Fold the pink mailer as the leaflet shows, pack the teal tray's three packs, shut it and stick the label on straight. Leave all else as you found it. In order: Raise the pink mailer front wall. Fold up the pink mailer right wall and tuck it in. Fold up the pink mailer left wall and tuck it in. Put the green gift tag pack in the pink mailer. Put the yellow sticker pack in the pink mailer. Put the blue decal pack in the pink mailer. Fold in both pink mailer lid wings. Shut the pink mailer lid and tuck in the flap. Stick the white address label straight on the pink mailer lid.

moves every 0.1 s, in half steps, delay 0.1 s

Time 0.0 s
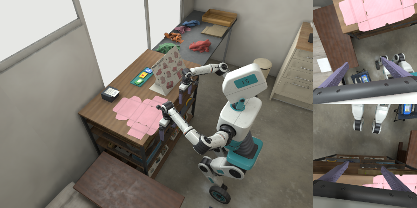C547 R546815563500600500440500420128e616760587 L507804469500600500559500580128e553754411

hold
R500496500 L500496500
R500488500e500488500 L500488500e500488500
R500476500e500476500 L500478500e500476500
R500466500e500466500 L500466500e500466500
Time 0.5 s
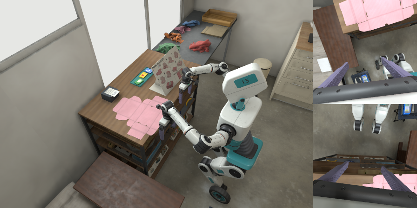C547 R546813563500600500440500420128e616759587 L507802469500600500560500580128e553753412

R500458500e499460498 L500458500e500460500
R500448500e499456496 L500448500e501454502
R500452500e501458497 L500452500e501456502
R500460500e500460500 L500460500e500460500
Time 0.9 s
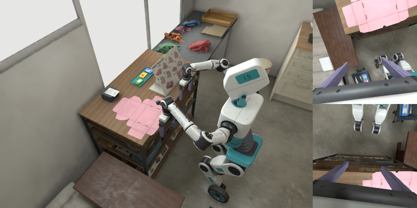C547 R546802563500600500440500420128e616748587 L507790469500600500559500580128e553742412

R500464500e500460500 L500462500e500460500
R500462500e500460500 L500460500e500460500
R500458500e500460500 L500458500e500460500
R500460500e500460500 L500462500e500460500
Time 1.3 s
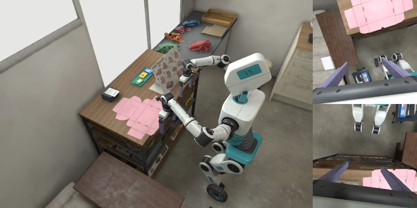C547 R546794563500600500440500420128e616742587 L507783469500600500559500580128e553735412

R500462500e500462500 L500462500e500460500
R500464500e501462502 L500464500e499462498
R500460500e500460500 L500460500e500460500
R500460500e500460500 L500458500e500460500
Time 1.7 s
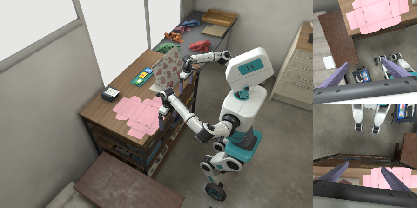C547 R546786563500600500440500420128e616733587 L507774469500600500560500580128e553726412

R500462500e500460500 L500460500e500460500
R500462500e500460500 L500464500e500462500
R500460500e500462500 L500462500e500462500
R500462500e500462500 L500462500e500462500
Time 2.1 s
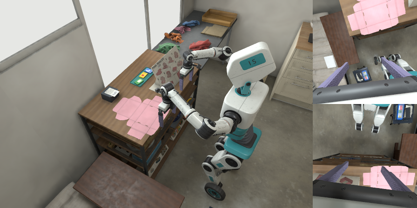C547 R546777563500600500440500420128e616724587 L507765469500600500559500580128e553718412

R500466500e499462503 L500464500e499462498
R500470500e501462504 L500470500e498464497
R500480500e501474504 L500482500e498474497
L500494500
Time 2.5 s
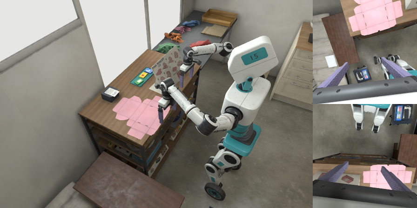C547 R546769563500600500440500420128e616715587 L507758469500600500559500580128e553709412

hold
hold
hold
hold
hold
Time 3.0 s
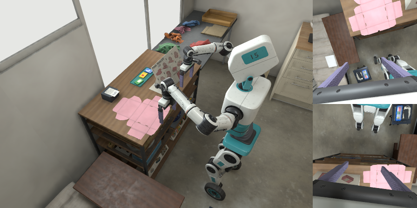C547 R546769563500600500440500420128e616714587 L507758469500600500559500580128e553708411

B500500503
B500500509
B500500517
B500500524
R499500498 L501500497 B500500530
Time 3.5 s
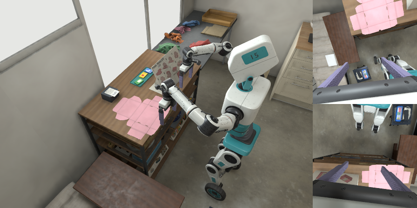C547 R543769559500600500443500418128e611714586 L508758464500600500556500583128e557708407

B500500535
B500500541
B500500547
R499498498 B500500553
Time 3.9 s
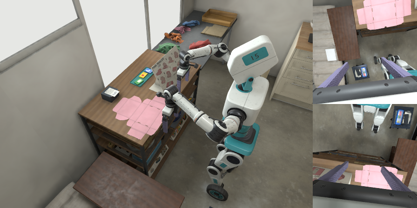C547 R537769549500600500452500412128e603714582 L512758450500600500548500588128e565708400

L501500497 B500500558
B500500563
B500500567
B500500570
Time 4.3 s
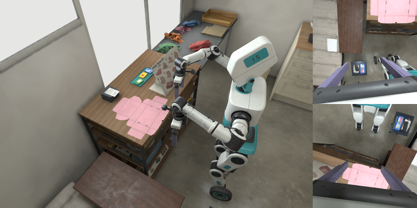C547 R529769529500600500468500405128e588714573 L522758427500600500532500595128e583708387

B500500574
R502500499 B500500577
B500500579
B500500580
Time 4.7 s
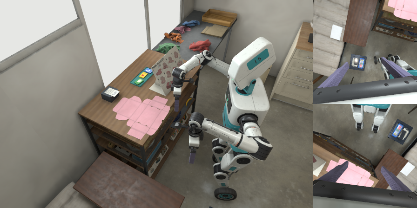C547 R525769498500600500493500400128e568714554 L543758398500600500507500600128e616708373

B500500582
B500500583
B500500583
B500500582
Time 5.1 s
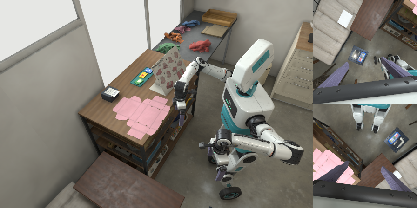C547 R527769471500600500516500401128e558714538 L567758378500600500484500599128e640708370

B500500581
B500500580
B500500578
B500500575
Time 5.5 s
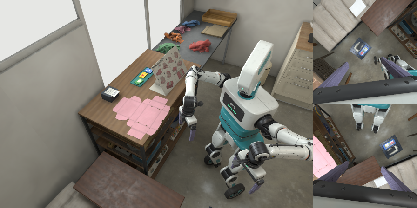C547 R536769442500600500540500408128e550714515 L599758362500600500460500592128e671708373

B500500572
B500500568
B500500564
B500500560
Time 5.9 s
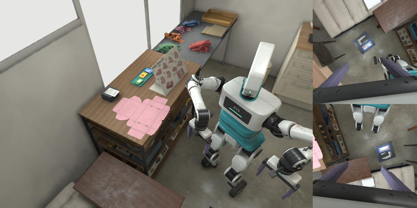C547 R551769419500600500559500420128e548714493 L630758355499600500441500580128e698708382

B500500555
B500500550
B500500544
R498500501 B500500538
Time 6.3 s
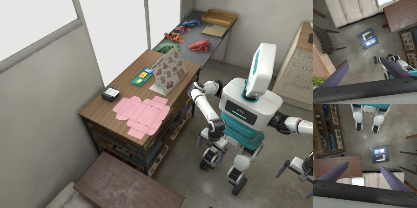C547 R565769404500600500572500431128e549714476 L654758354500600500428500569128e716708393

L497500499 B500500532
B500500526
B500500520
B500500513
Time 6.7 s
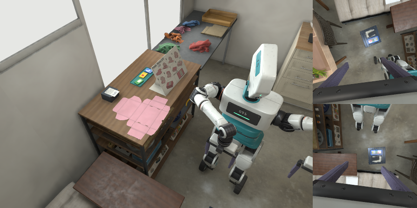C547 R575769396500600500579500439128e552714467 L668758356500600500421500561128e726708400

R498500501 L498498501
B501500498
B503500492
B506500485
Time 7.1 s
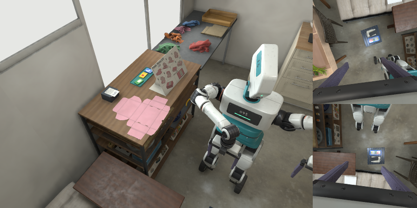C547 R576769395500600500580500440128e552714465 L671757356500600500420500559128e728708402

L499502498 B509500477
R497500499 B511500470
L497500499 B514499463
R498500501 B516499457
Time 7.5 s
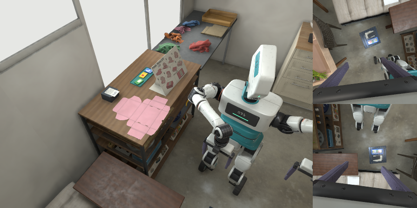C547 R568769397500600500576500435128e548714468 L659758352500600500424500565128e719708394

L497500499 B518499450
B521499445
L497500499 B523499440
B524499435
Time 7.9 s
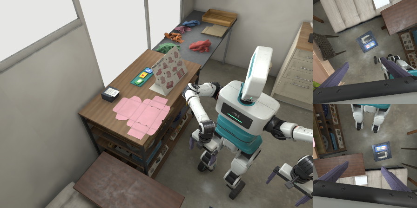C547 R546769405500600500564500423128e537714480 L628757345500600500436500577128e690708373

R498500501 B526498430
B527498427
B528498424
B529498421
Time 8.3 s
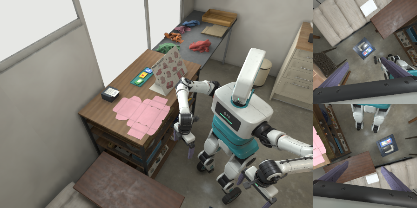C547 R521769420500600500546500411128e529714496 L588758343500600500454500589128e654708357

B530498419
B530498419
B531498419
R501500502 B531497419
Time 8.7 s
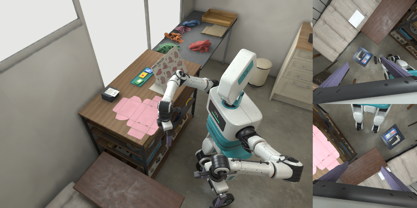C547 R497769444500600500522500402128e524714515 L543758353500600500478500598128e610708350

B530497419
B529498421
B528498423
B527498426
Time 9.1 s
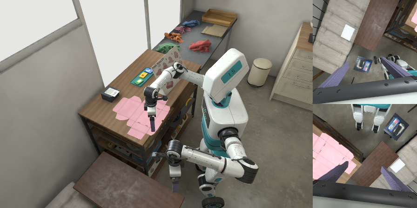C547 R481769469500600500500500400128e523714530 L506758370500600500500500600128e577708351

R500500500 B526498429
B525499434
B523499439
B521499444
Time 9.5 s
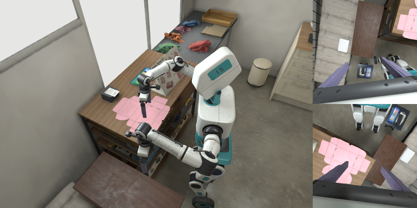C547 R472769497500600500478500402128e526714547 L474758395500600500522500598128e539708361

B519499449
B517499455
L502500499 B514499461
R501500497 B512500468
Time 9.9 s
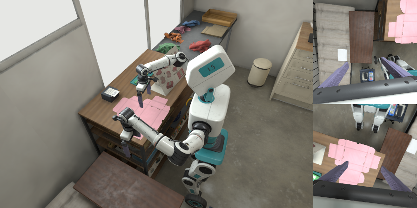C547 R469769520500600500462500408128e531714562 L453758419500600500538500592128e510708376

B509500475
L501500497 B506500483
R499500498 L502500496 B504500490
hold
